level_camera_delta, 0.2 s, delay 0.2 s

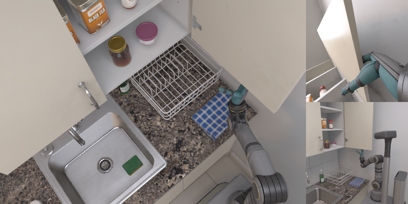R 178 917 493, -64 -74 19, 71 -48 52, 81, tips 13 -8 104, 17 87 105, 4 86 106. Camera 2341, -9 91 42, 100 9 0

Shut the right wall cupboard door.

R420501455499495495499t500500500i500499501m500500500
